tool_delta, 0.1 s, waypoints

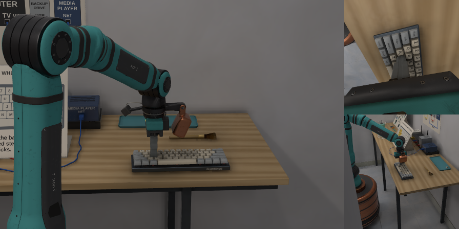R -47 684 1622, 0 100 0, -9 0 100, 0. Base. Camera 1486, 0 33 95, 100 -1 0

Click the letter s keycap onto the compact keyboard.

R500500485500500498500 B500500501
